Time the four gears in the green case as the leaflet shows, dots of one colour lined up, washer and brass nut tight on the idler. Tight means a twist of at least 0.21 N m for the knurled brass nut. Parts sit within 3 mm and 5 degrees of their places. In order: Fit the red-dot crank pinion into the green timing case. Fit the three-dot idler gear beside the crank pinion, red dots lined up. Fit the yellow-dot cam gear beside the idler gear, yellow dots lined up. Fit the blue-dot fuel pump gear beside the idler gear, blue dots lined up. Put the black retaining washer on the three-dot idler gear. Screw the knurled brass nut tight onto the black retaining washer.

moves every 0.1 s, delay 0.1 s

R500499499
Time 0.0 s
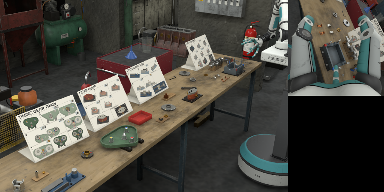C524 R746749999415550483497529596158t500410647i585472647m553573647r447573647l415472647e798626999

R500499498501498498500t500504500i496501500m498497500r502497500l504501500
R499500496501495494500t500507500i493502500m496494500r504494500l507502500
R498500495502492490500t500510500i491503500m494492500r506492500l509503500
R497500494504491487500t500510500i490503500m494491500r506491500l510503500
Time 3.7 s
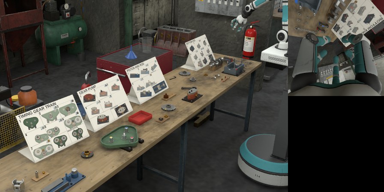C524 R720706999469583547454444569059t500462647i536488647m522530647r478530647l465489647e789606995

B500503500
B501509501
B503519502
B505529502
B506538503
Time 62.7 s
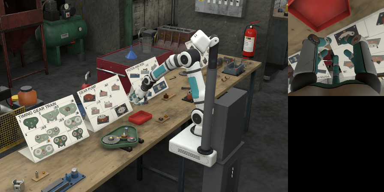C524 R487779847461582542425445538050t500467647i532490646m519527646r481527647l468490647e568669759

hold
B500498500
B501494500
B502488500
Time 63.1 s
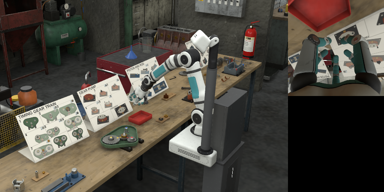C524 R487779847461582543425445537050t500467647i532490646m519527646r481527647l468490647e568669759

R502499501 B503483500
B503479500
B504474500
B504470500
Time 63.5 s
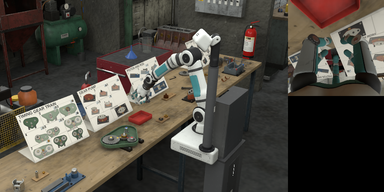C524 R490779853461582542425445538050t500467647i532490646m519527646r481527647l468490647e571669765

B505465500
B506461500
B507457500
B507453500
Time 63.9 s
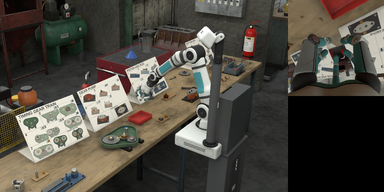C524 R498779868461582542425445538050t500467647i532490646m519527646r481527647l468490647e579669778

B507450500
B508446500
B509443500
B509440500
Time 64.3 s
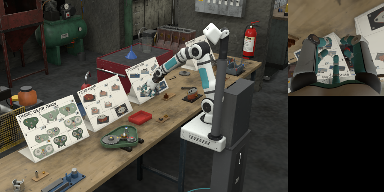C524 R508779885461582543425445538050t500467647i532490646m519527646r481527647l468490647e589669797

B509437499
B510434499
B510432500
B511430500
